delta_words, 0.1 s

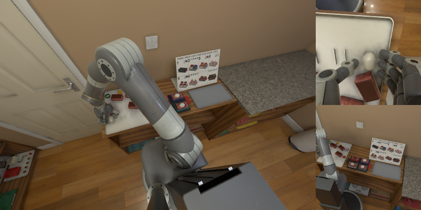R -358 747 369, 0 100 0, -96 0 -29, 47, tips 0 -36 176, 30 34 178, 0 34 178, -30 34 178. Base. Camera 790, 0 84 55, 100 0 0

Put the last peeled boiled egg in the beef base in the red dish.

R right 0 close 4t500504500i500497500m500496500r500496500 B500500500
